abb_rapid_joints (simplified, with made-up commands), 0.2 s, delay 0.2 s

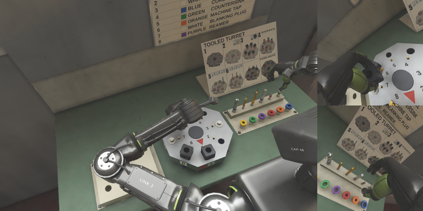R joints 79 77 -63 126 -109 80 -132, 433 -308 200, 0 0 -100, 100 0 0, 48, tips 15 15 124, 24 78 125, 6 78 125, -10 40 66, -22 39 59. L joints 89 45 -80 127 57 -94 83, 445 139 166, 0 0 -100, -100 -9 0, 40, tips 15 -17 124, 24 -72 125, 6 -72 126, -10 -43 56, -22 -42 51. Torso joints 467. Base. Camera -42 339 929, 61 -15 -78, -34 -93 -10
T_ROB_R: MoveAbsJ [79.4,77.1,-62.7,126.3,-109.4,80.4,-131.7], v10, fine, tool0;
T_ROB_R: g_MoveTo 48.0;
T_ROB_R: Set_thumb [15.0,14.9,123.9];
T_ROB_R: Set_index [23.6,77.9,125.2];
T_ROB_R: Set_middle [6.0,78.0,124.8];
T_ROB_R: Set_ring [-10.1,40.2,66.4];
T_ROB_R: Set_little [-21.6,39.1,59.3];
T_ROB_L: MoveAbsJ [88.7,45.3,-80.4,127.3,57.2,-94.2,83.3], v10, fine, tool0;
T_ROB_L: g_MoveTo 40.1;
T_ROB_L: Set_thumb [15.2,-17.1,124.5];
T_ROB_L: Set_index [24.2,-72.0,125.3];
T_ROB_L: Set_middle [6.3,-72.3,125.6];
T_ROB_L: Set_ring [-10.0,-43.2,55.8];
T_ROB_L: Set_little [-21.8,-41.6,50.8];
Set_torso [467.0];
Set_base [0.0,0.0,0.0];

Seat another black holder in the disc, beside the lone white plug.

T_ROB_R: MoveAbsJ [79.6,77.2,-62.6,126.4,-109.2,80.5,-131.7], v10, fine, tool0;
T_ROB_R: Set_thumb [15.1,14.8,123.9];
T_ROB_R: Set_index [23.6,78.2,124.9];
T_ROB_R: Set_middle [5.9,78.1,124.9];
T_ROB_R: Set_ring [-10.1,40.3,66.5];
T_ROB_R: Set_little [-20.8,38.7,59.4];
T_ROB_L: MoveAbsJ [94.1,28.8,-86.3,116.3,60.0,-105.1,104.6], v400, fine, tool0;
T_ROB_L: g_MoveTo 25.5;
T_ROB_L: Set_thumb [17.2,-46.3,116.7];
T_ROB_L: Set_index [21.9,-56.6,121.4];
T_ROB_L: Set_middle [5.3,-56.8,119.4];
T_ROB_L: Set_ring [-10.1,-43.5,55.7];
T_ROB_L: Set_little [-21.1,-40.8,51.5];
Set_torso [465.7];
